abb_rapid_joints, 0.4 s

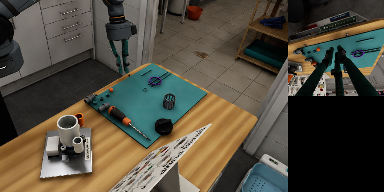R joints -41 -48 57 76 -40 63 59, 277 535 70, 31 -8 -95, -43 87 -22, 17. Torso joints 777. Base. Camera 878 -79 672, -46 60 -65, 74 67 8
MoveAbsJ [-41.1,-48.1,57.0,75.6,-40.0,63.4,58.7], vmax, fine, tool0;
g_MoveTo 17.3;
Set_torso [776.7];
Set_base [0.0,0.0,0.0];

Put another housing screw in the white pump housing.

MoveAbsJ [-55.9,-37.8,69.8,57.7,-50.2,75.4,70.2], vmax, fine, tool0;
Set_base [0.0,0.2,0.0];
